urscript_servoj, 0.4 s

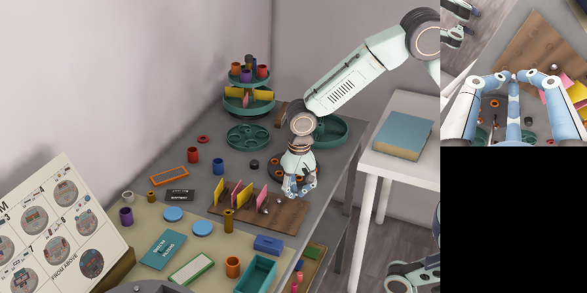R joints -18 22 103 -4 45 18, 441 151 76, 0 0 -100, 100 5 0, 11, tips 0 -13 146, 13 7 146, -10 6 147. Torso joints 222. Base. Camera 232 1248 1025, 30 -76 -58, -94 -35 -3
servoj([-0.3194, 0.3893, 1.7995, -0.0767, 0.7936, 0.3147])
rq_move(236)
set_thumb([0.000, -0.013, 0.146])
set_index([0.013, 0.007, 0.146])
set_middle([-0.010, 0.006, 0.147])
set_torso([0.222])
set_base([0.000, 0.000, 0.0000])

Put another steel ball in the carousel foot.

servoj([-0.1504, 0.4642, 1.6050, -0.0301, 0.9051, -0.0040])
rq_move(255)
set_thumb([0.000, -0.006, 0.143])
set_index([0.004, 0.002, 0.141])
set_middle([-0.001, 0.001, 0.141])
